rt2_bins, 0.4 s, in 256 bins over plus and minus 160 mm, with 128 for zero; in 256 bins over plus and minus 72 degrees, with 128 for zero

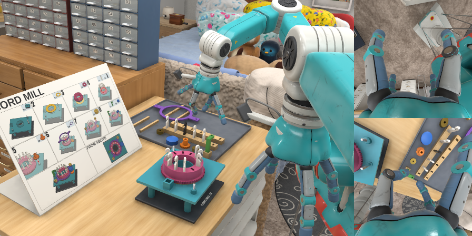R 329 -450 897, 10 -12 -99, -79 -62 -1, 25, tips 0 -19 123, 96 0 109, 0 19 123, -96 0 109. L 303 160 1045, 0 0 -100, 0 -100 0, 126, tips 0 73 123, 73 0 123, 0 -73 123, -73 0 123. Base. Camera 520 581 1380, -10 -89 -44, -99 9 5

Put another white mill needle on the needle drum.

0 104 88 87 128 128 147 204 128 128 128 128 128 128 128 128 128 128 128 128 128 128 128 128 128 128 0 128 128 128 128 128 128 128 128 128 128 128 128 128 128 128
